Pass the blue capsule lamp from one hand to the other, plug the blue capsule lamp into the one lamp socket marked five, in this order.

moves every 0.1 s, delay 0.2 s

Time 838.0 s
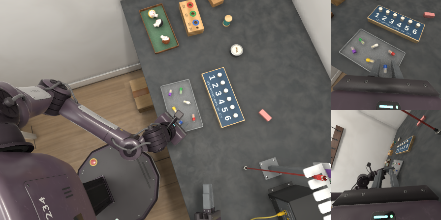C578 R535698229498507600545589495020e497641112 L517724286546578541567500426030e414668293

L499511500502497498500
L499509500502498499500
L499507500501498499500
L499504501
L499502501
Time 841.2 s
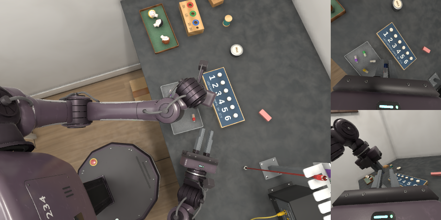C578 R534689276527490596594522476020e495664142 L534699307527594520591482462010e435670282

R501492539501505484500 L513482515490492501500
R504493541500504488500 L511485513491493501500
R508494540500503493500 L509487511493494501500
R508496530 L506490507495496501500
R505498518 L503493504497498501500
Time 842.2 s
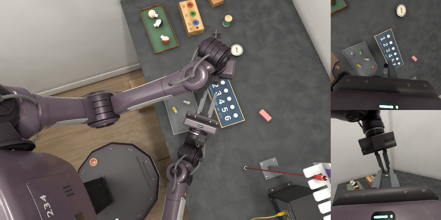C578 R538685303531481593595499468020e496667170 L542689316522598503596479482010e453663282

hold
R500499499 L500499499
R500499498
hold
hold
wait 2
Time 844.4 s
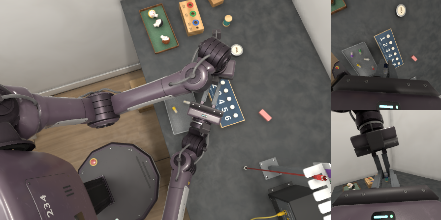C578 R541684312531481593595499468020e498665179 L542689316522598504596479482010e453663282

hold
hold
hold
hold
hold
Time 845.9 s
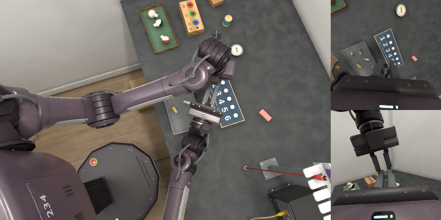C578 R541684312531482593595498468010e498665179 L542688316522598503596479482020e453663283

R504503498497502503500 L490483515506503499500
R508505496494505505500 L487489523509505498500
R510509495491507506500 L485497528512507497500
R513511494489507508500 L485502531513509496500e480509498
R514512494488508509500 L485503532514509496500e479509495
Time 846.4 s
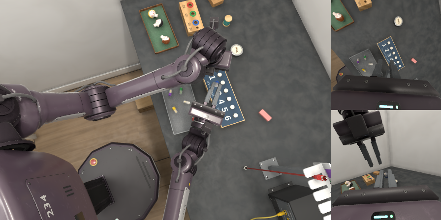C578 R544687311538493592593502462010e498666177 L537682326525596515594480472020e447664288

R514512493487509509500 L486503532514509496500e479508498
R514512493487509509500 L486503532514508496500e479507499
R514512492488508509500 L486503531514508496500
R514512493488508509500 L486503531514509496500
R514512492488509509500 L486502531514509496500e477503505
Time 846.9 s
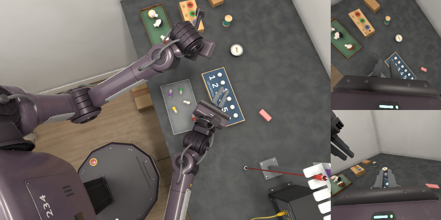C578 R553695308551522583585506447010e498665177 L529684344536587534586484452020e434669286

R513512492488509509500 L486502531514508496500e474501511
R513512492487508509500 L486502529513508496500e476500511
R513512491487508509500 L488501526512508497500
R513512491488509509500 L491500520510506497500
R513512491488509509500 L493500514508504498500e484496512
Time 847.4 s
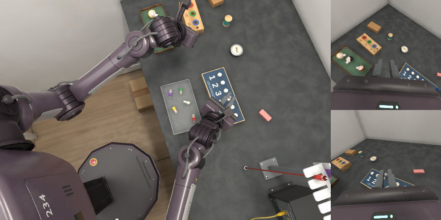C578 R560702304557549566574505433010e499664182 L522686361547574547576493435020e421670290

R511512492489507508500 L496500507505503499500e489496511
R509513493490506507500 L498499502e497498506
R508515495493505505500 Le501499502
R506517498496503503500
R504518499
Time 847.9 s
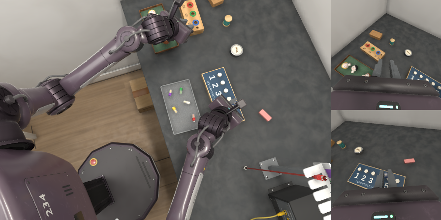C578 R567710301556568547564501423010e501660192 L520686366551569551573496432020e416668293

R503517500
R501511501e504493509
R500503500e505495505
hold
hold
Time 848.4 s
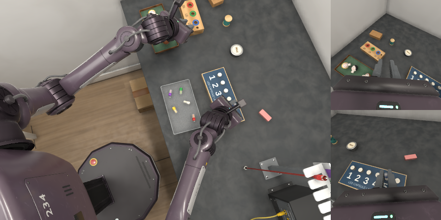C578 R568717302556569546563500422010e502657196 L520686366551569551573496432020e416668293

hold
hold
hold
hold
R500499498
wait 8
R499500498499501501500
R498501498
R499501498499501501500
R499501497
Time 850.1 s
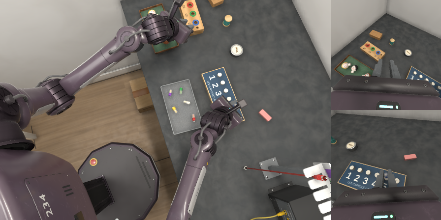C578 R568718301556570545562500422010e502657196 L520686366551569551573496432020e416668293

R500500498
R499501498
R499500500
hold
R498500500
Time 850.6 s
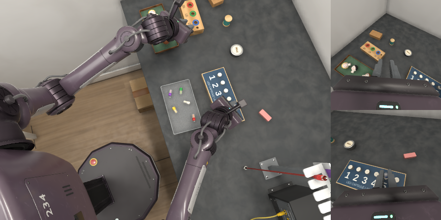C578 R568719301556571544562500421010e502657197 L520686366551569551573496432020e416668293

R499500500
R499500499
R499500498
R500501497
R500501496
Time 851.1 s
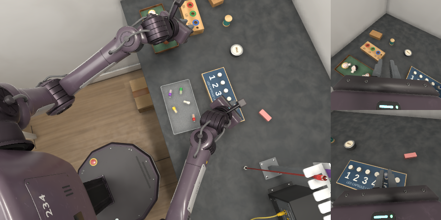C578 R568719301556571544562500421010e502657197 L520686366551569551573496432020e416668293

R500502497
R499502498
R499503499
R499505499
hold
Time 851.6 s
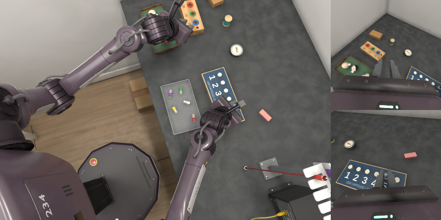C578 R568720301556570544562500421010e502657197 L520686365551569551573496432020e416668293

hold
L500499499
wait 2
R499505498
R499507498
R500508498
R500508498
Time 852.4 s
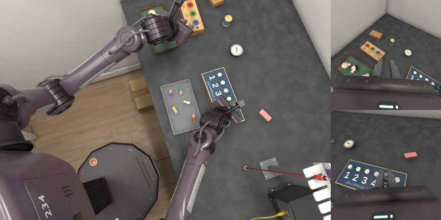C578 R568720301556570544562500421010e502656198 L520686365551569551573496432020e416668293

hold
hold
R499503498
R499500498
R499498498
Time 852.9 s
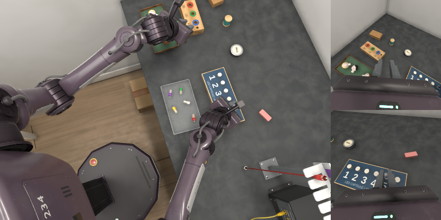C578 R568721301556570544562500421010e502656198 L520686365551569551573496432020e416668293

R499496498
hold
hold
hold
R500497499
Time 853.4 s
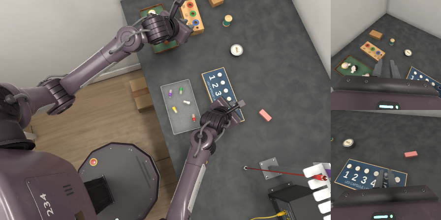C578 R568721301555571543562500421010e502657197 L520686366551569551573496432020e416668293

hold
hold
R499497498
R499496498
hold
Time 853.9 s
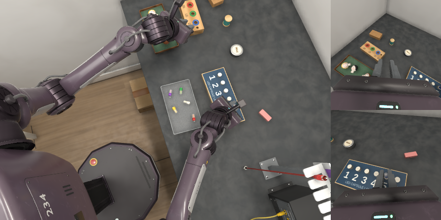C578 R568720301556571544562500421010e502657197 L520686365551569551573496432020e416668293

R499498498
hold
hold
R499500498
R499501498
hold
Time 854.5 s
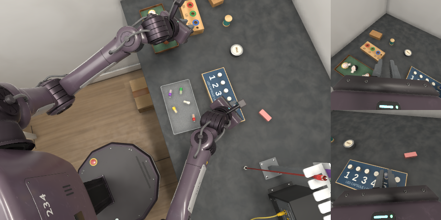C578 R568720301556571544562500421010e502657197 L520686366551569551573496432020e416668293

R499499499500500500516
hold
hold
hold
hold
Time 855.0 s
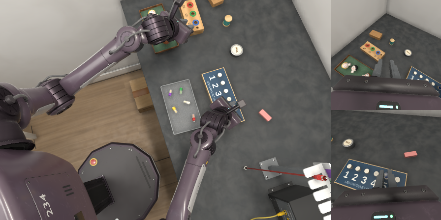C578 R568721301556571544562500421022e502656197 L520686366551569551573496432020e416668293

hold
R499498497
R496491495
R491483492
R487475489
R485469487500500500524e498510480
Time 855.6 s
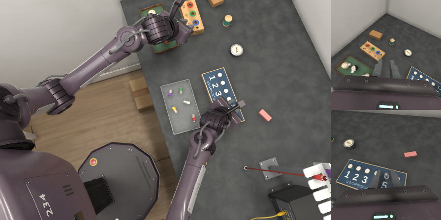C578 R567718300555571544562500421026e502658193 L520686366551569551573496432020e416668293

R485463487e498508481
R486459487e500505483
R487459488e502502487
R488464490e502501491
R491473492
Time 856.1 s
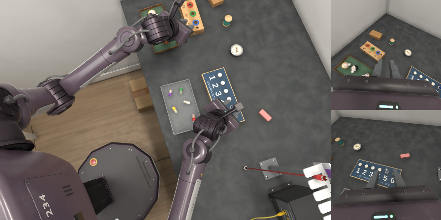C578 R559699294555571544562500422050e502662182 L520686365551569551573496432020e416668293

R494481494
R497490497
hold
hold
hold
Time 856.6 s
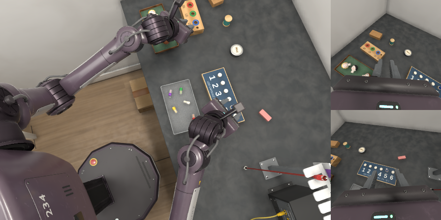C578 R556688291555571544562500421050e503663180 L520686365551569551573496432020e416669293

hold
hold
R500500498
hold
R499500498
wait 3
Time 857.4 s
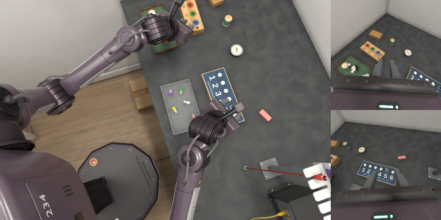C578 R556689291555571543562500421050e503663180 L520686366551569551573496432020e416669293

hold
hold
hold
hold
hold
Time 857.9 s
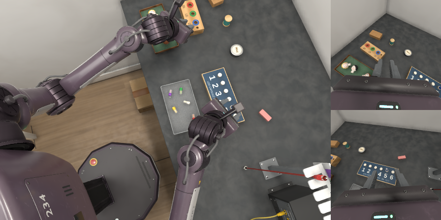C578 R555689291555571543562500421050e503663180 L520686366551569551573496432020e416669293

hold
hold
hold
hold
hold
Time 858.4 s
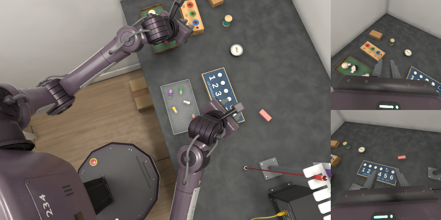C578 R556689291555571543562500421050e503663180 L520686366551569551573496432020e416669293

done
